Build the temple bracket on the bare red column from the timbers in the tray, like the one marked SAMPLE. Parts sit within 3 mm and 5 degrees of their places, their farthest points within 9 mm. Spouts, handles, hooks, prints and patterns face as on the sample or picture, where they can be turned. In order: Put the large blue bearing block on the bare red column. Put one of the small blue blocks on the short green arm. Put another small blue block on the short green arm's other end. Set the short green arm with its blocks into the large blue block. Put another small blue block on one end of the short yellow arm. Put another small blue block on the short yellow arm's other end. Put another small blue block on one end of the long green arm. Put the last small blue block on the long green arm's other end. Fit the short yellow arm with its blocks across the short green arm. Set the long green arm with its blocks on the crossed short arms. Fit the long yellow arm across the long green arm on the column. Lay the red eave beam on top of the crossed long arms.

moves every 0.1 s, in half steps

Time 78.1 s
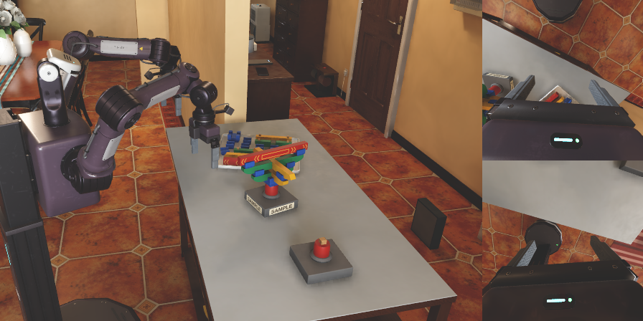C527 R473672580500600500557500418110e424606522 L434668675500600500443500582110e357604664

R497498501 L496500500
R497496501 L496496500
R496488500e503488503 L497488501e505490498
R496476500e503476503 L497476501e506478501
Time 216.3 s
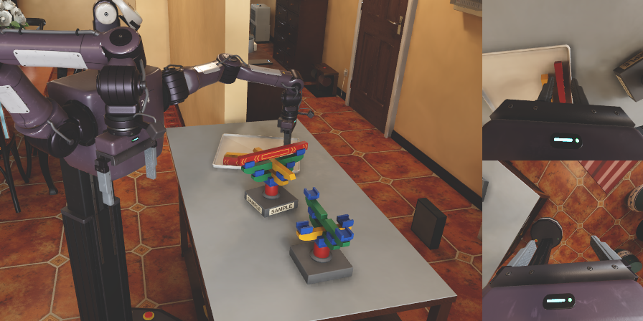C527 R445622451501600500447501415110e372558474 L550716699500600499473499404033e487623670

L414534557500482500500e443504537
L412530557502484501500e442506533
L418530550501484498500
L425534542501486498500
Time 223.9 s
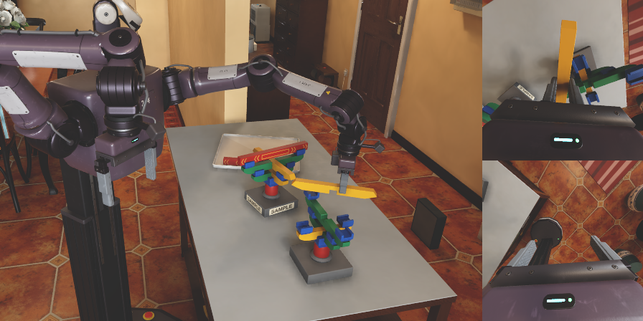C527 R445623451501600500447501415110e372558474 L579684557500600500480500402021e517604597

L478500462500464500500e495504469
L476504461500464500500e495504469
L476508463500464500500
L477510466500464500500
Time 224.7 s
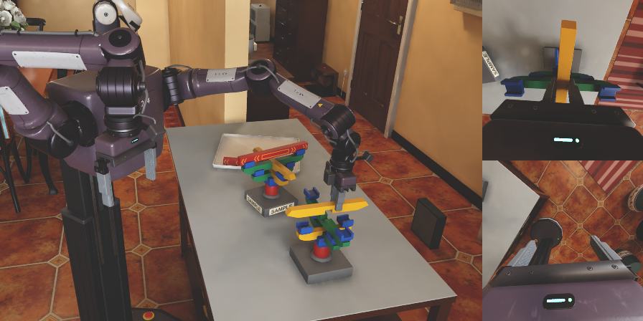C527 R445623451501600500447501415110e372558474 L572691542500600500527500404021e515606590

L494514500
L496508501500498500500
L495506503
hold
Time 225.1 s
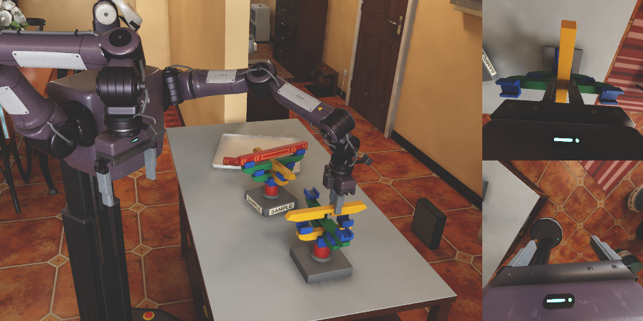C527 R445623451501600500447501415110e371558474 L572693542500600500528500404021e516608590

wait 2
L497498503
hold
L497500503
L497502503
L497504503498500499500
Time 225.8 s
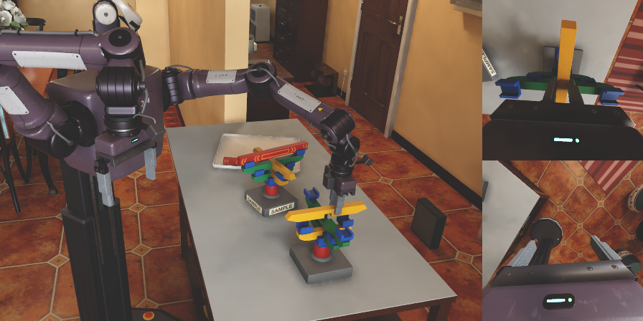C527 R445623451501600500447501415110e372558474 L572693542500600500528500404021e516608590

L497506503
L495508503
L495510503
L497510503
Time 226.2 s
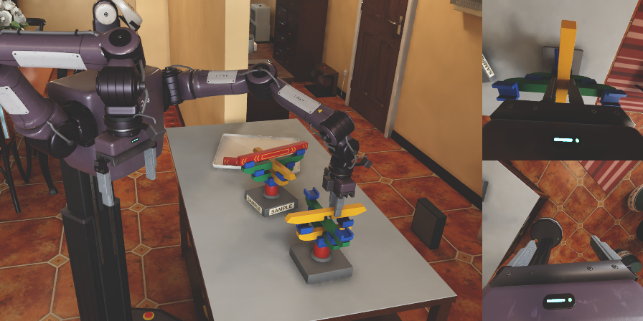C527 R445623451501600500447501415110e372558474 L572695542500600499528499404021e516609590

L497512503
L497514503
L497514503
L497514503
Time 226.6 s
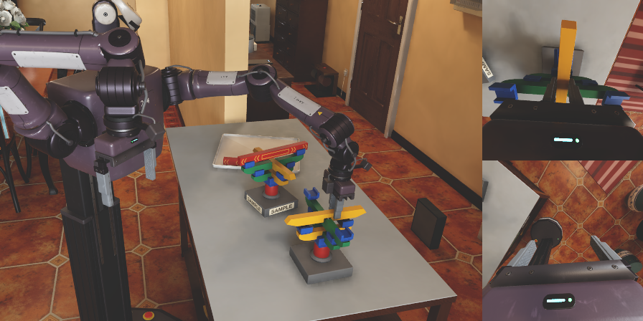C527 R445623451501600500447501415110e372558474 L572697542500600499528499404021e516610590

L497514503
L497514503
L495514503
L495518503
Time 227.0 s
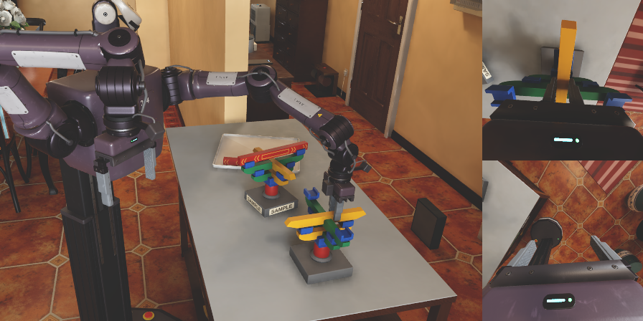C527 R444622451501600500447501415110e372558474 L572699542501600499528499404021e516611590

L495522503502498499500
L495526503503498497500
L494528505
L499500504
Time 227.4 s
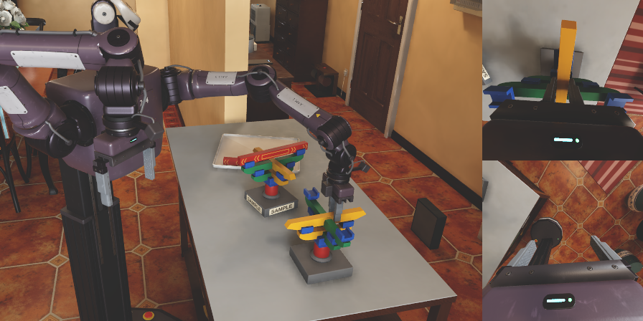C527 R444623451501600500447501415110e372558474 L573699542503600499529498404021e517611591

L499500504501500502500
hold
hold
hold
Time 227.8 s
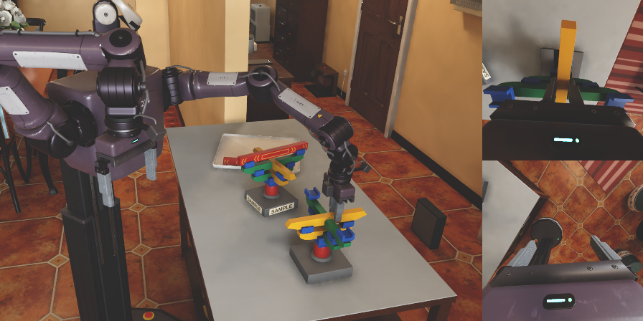C527 R445623451500600500447501415110e372558474 L573699542502600500528499404021e516611591

hold
hold
L494500505501500502500
L493498508
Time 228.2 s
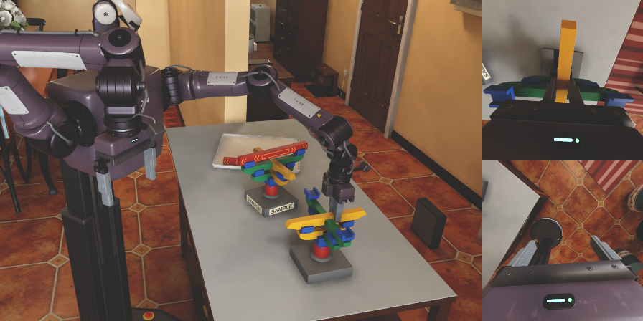C527 R445623451501600500447501415110e372558474 L573699542502600500528499404021e516611591

L491498510
L493502508499500502500
L494506506
L496508505
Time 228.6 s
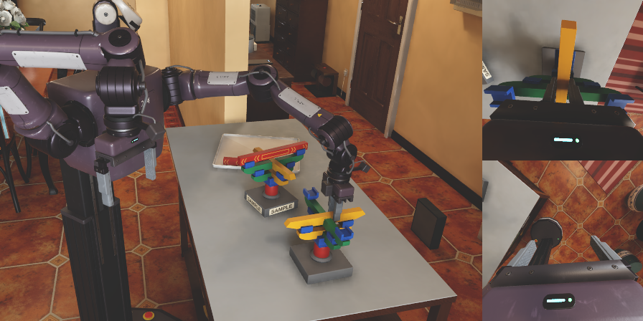C527 R445623451501600500447501415110e371558474 L572699543501600499529499404021e517611592

L497512503
L497512503
L499512504
L498514506
